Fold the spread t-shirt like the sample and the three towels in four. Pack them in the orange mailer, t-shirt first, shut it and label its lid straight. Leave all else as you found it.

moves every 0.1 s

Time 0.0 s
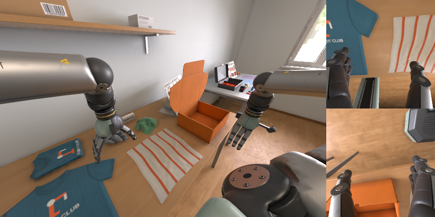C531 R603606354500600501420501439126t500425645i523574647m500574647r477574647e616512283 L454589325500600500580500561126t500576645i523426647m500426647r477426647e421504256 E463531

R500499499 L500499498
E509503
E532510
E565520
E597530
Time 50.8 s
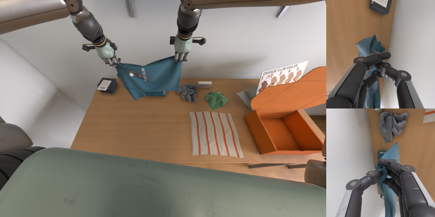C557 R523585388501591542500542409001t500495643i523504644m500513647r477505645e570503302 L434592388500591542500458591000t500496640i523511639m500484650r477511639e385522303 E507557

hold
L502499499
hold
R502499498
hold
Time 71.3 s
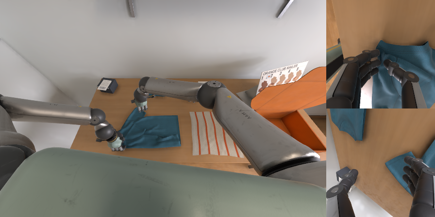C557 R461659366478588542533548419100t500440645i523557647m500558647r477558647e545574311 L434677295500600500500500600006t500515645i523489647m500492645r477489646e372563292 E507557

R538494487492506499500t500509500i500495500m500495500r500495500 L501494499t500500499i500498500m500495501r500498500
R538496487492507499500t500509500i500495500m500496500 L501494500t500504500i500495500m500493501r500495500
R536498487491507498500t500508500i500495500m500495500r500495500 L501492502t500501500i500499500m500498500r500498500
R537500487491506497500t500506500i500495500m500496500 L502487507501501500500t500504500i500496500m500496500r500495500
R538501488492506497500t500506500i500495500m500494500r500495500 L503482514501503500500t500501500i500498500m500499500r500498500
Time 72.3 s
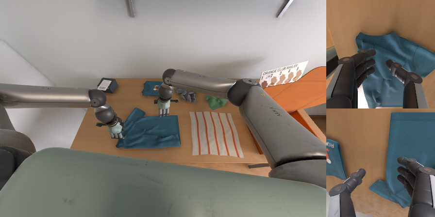C557 R500659354491598520514521403071t500457646i523544647m500545647r477546647e572572312 L436663310500600500506500600023t500521645i523481647m500481646r477481647e373555296 E507557

R524504492494505498500t500503499i500495500m500494500r500495500e507485503 L507493534500504500500
R521505493494504498500t500504499i500495500m500495500r500495500e505487502 L508497535500504500500t500505500e516494520
R519505494495503498500t500505500i500495500m500495500r500494500e505489501 L509498536500504500500i500498500
R519507495496503498500t500505500i500495500m500495500e504496500 L511500538501505500500
R517508495496503499500t500505500i500495500m500495500r500495500e504502499 L513500541501505500500
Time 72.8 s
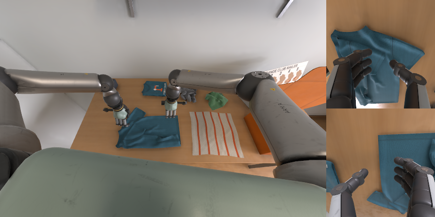C557 R513663350497600509506509401056t500464645i523536647m500537647r477537647e576566313 L441660333500600500515500599039t500529645i523473647m500473647r477473647e382553306 E507557

R515509495496502499500t500505500i500495500m500495500r500495500 L514500543501505500500
R513510495496502499500t500505500i500495500m500495500r500495500 L514501543500505500500
R510511496496502499500t500505500i500495500m500495500r500495500 L513503542500505500500
R507509497497502499500t500505500i500495500m500495500r500494500 L513503539501504500500
R504507498498502499500t500503500i500495500m500495500r500494500 L510502530501503501500
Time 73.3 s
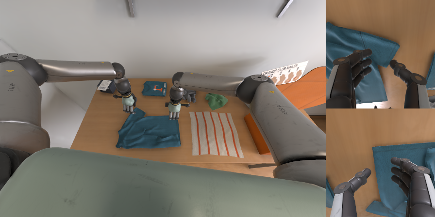C557 R519668348499600502502502400044t500469645i523530647m500531647r477532647e577569312 L447662354500600499523501597039t500529645i523473647m500472647r477473647e396554317 E507557

R502505498498501499500t500504499i500498499m500498499r500497499 L507501521501502501500
Rt500501500i500499500m500498500r500498500 L504501510501501500500
Ri500499500r500499500 L502500502
Rr500499500
R501499499m500499500
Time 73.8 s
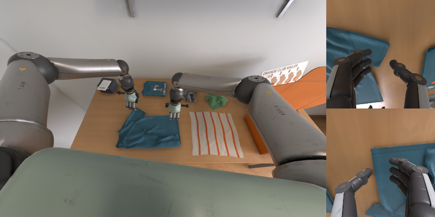C557 R519670347500600500501500400038t500472645i523527647m500527647r477527647e576569312 L450663362500600500526500597039t500529645i523473647m500472647r477473647e401554320 E507557

L501499499
R502501500 L502502499500503500500
R503502500 L504506498500506500500
R504503501 L505511497500509500500
R505506502 L505515497500512500500t500499500
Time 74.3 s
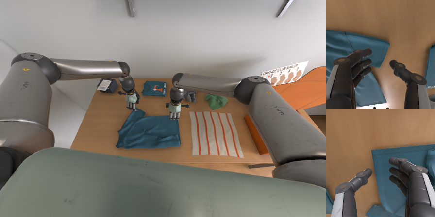C557 R520671348500600500501500400037t500472645i523526647m500527647r477527647e576570312 L451666362500600500533500594039t500529645i523473647m500472647r477473647e402556320 E507557

R505510501 L504519498500514500500i500501500m500501500r500501500
R504512500 L504522498500514500500
R502514500 L503522498501511500500e512509505
R501515499 L502521498501508500500
R501513498 L500517499500505500500
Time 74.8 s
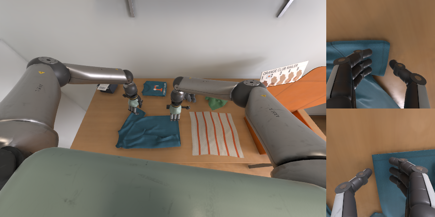C557 R521677349500600500501500400037t500472645i523526647m500527647r477527647e575574311 L452676362500600500552500585038t500529645i523473647m500473646r477473647e407560322 E507557

R501509499 L500513499500503500500
R501505499
hold
L501500499
Rt500502500i500499500m500498500r500498500 Lt500498500i500502500m500501500r500501500
Rt500503499 Lt500497499
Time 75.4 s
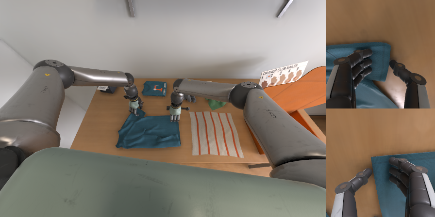C557 R522681349500600500501500400036t500472645i523526647m500526647r477526647e574575311 L452681362500600500556500583037t500528645i523474647m500474646r477474646e408562323 E507557

Rt500502500i500499500r500499500 Lt500496499r500502500
Lt500496499m500502500
Rt500503500i500498500m500498500r500498500
Rt500501500i500500501m500499500r500499500 Li500502500
Rt500503500i500498500m500498500r500498500 Lt500498500m500502500r500502500
Rt500501500i500499500
Rm500499500r500499500 Li500502500
Rt500503499i500498499m500498499r500498499 Lt500499500r500502500
R500500499r500498500 Lt500499500i500502500m500501500
Ri500498500m500498500 Lm500502500
Lt500499500
Lt500499500r500501500
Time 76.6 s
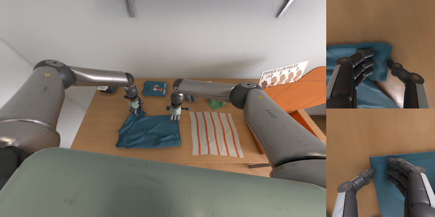C557 R521681349500600500501500400026t500479644i523522646m500522646r477522646e574575311 L452681362500600500556500583026t500521644i523478646m500478646r477478646e408562323 E507557

Rt500501500i500499500 Lt500498500i500501500
Rm500499500r500499500 Li500502500m500501500r500501500
Rt500501500i500499500
Rt500501500 Lr500502500
Rt500501500i500499500m500499500 Lt500499500m500502500
Rt500501500i500499500r500499500 Li500501500
Rm500499500
Rt500501500i500499500 Lt500499500i500501500r500501500
Rm500499500r500499500
R501498499500501500500i500499500 Li500501500m500501500r500501500
R501496499499501500500t500501500m500499500 Lt500499500
R501494500498500500500i500499500m500499500r500499500 Li500501500r500501500
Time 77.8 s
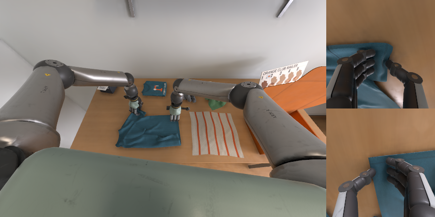C557 R522680349500600499500499400022t500481644i523520646m500520646r477520646e574575311 L452681362500600500556500583022t500519644i523480646m500480646r477480646e408563323 E507557

R500493500
R500495499498500500500t500499500 Li500501500m500501500r500501500
R501496499498500500500t500497501i500502500m500501500r500501500 Lt500499500
R501498500498500500500t500493501i500505500m500505500r500505500 Li500501500r500501500
R501499500498500500500t500496501i500502500m500502500r500502500 Li500501500m500501500
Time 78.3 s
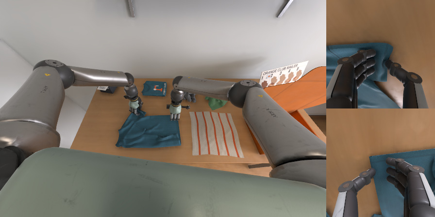C557 R522678349500600496500496400023t500480644i523520646m500520646r477520646e572574311 L452681362500600500556500583021t500519644i523481646m500481646r477480646e408562323 E507557

R501499500498500500500t500494500i500505500m500505500r500505500 Lr500501500
R501499500498500500500t500497500i500502500m500501500r500501500 Li500501500
R500499500498500500500t500495500i500505500m500505500r500505500 Lm500501500r500501500
R500500500498500500500t500494500i500505500m500505500r500505500 Lt500499500
R501506499 Li500501500r500501500
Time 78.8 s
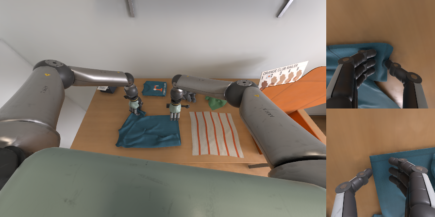C557 R521678350500600491500491400036t500472645i523527646m500526646r477527646e569574312 L452681362500600500555500583019t500518644i523482646m500481646r477481646e408562323 E507557

R501511498t500497500
R501508498 Lm500501500r500501500
hold
R501503498t500498501 Li500501500r500501500
Rt500500501i500499500m500499500r500498500 Lt500499500
Rt500501500r500499500 Lr500501500
Rt500502500m500498500r500498500 Lm500501500
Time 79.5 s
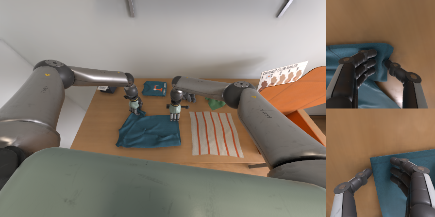C557 R522681350500600492500492400039t500472644i523528646m500528646r477528646e568575312 L452681362500600500555500583017t500517644i523483646m500482646r477482646e408563323 E507557

Ri500499500 Lr500501500
Ri500499500 Li500501500
Rt500502500m500499500r500499500 L500499499r500501500
Ri500499500m500499500
Ri500499500r500499500 Lt500499500m500501500
Lr500501500
Ri500499500m500499500
Li500501500
Lm500501500
Lt500499500r500501500
hold
hold
Li500501500
Lm500501500r500501500
hold
Lt500499500
hold
hold
Li500501500r500501500
Lm500501500
Lt500499500
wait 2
Li500501500r500501500
Lm500501500
hold
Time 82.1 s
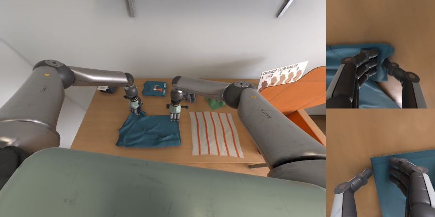C557 R522681350500600492500492400036t500472644i523527646m500526646r477526646e569575311 L452681362500600500555500583010t500513644i523486646m500486646r477486646e408562323 E507557

Lt500499500
hold
Lr500501500
Li500501500
Lm500501500
hold
Lt500499500
Lr500501500
hold
Li500501500m500501500
hold
hold
Lt500499500r500501500
hold
hold
Li500501500m500501500
Lr500501500
hold
hold
Lt500499500i500501500
hold
Lm500501500
Lr500501500
hold
hold
Li500501500
Lt500499500m500501500r500501500
hold
hold
Lr500501500
Li500501500m500501500
hold
Lt500499500
Lr500501500
hold
Lm500501500
Li500501500
Lr500501500
Lt500499500
hold
Lm500501500
Lt500499499i500501500r500501500
hold
hold
Lt500499500
hold
hold
hold
Lm500502500
hold
hold
Li500501500
Lt500498499r500501499
hold
Lr500501500
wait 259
